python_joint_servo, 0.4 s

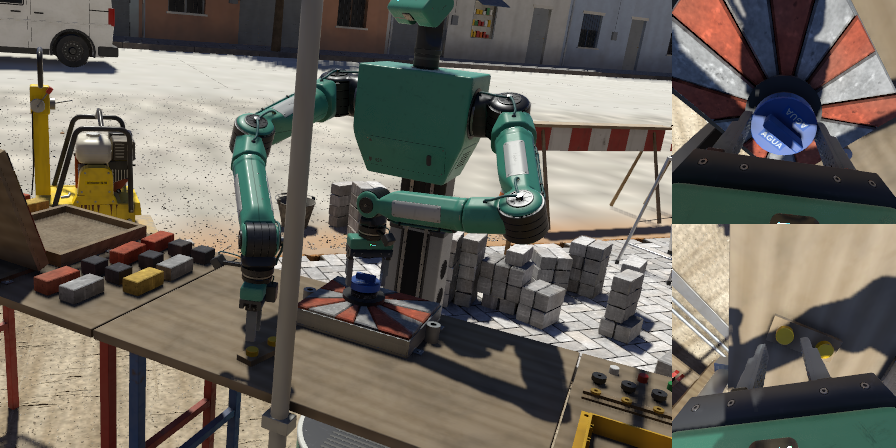R joints 78 8 -110 47 -85 66 -70, 737 -85 72, 0 -1 -100, -93 -36 0, 42. L joints 66 22 -102 118 -121 83 139, 376 21 98, 1 0 -100, 63 -77 1, 79. Torso joints 810. Base. Camera 1891 610 748, -87 -39 -30, -44 89 9
right.servo_j([1.361, 0.141, -1.914, 0.826, -1.483, 1.155, -1.230])
right.gripper.move(0.042)
left.servo_j([1.150, 0.392, -1.773, 2.058, -2.104, 1.452, 2.427])
left.gripper.move(0.079)
torso.move(0.810)
base.move(0.000, 0.000, 0.000)

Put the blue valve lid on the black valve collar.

left.servo_j([1.136, 0.392, -1.782, 2.042, -2.121, 1.439, 2.420])
left.gripper.move(0.069)
